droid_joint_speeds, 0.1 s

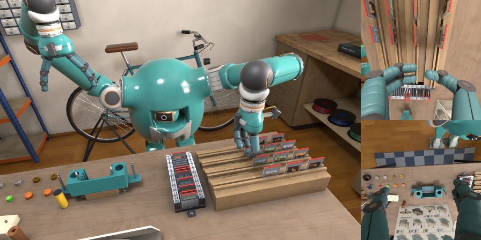R joints 45 143 22 93 -32 115 123, 311 -310 324, 0 0 -100, 0 100 0, 126, tips 0 -75 146, 12 74 147, -12 74 147. L joints 136 66 -79 86 -68 103 53, 539 180 145, -1 -1 -100, 100 -1 -1, 14, tips 0 16 129, 12 -15 130, -12 -15 131. Torso joints 352. Base. Camera 1010 -64 598, -83 11 -55, 17 98 -6

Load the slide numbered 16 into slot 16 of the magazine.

[0.00, 0.00, 0.00, 0.00, 0.00, 0.00, 0.00, 0.00, 0.000, 0.000, 0.000, 0.000, 0.000, 0.000, 0.000, 0.000, 0.000, -0.18, 0.11, -0.01, -0.44, -0.23, -0.06, -0.61, 0.89, 0.000, 0.000, 0.000, 0.000, 0.000, 0.000, 0.000, 0.000, 0.000, 0.000, 0.000, 0.000, 0.00]
